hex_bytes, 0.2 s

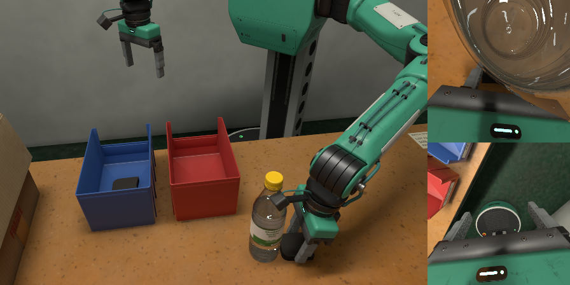R -194 389 842, 0 100 0, -81 0 59, 110. L 171 587 411, -18 98 0, -7 -1 100, 56. Camera 607, 0 61 79, 100 1 0

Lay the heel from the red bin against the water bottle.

8008008008008008000008027FF7F48047FC808434
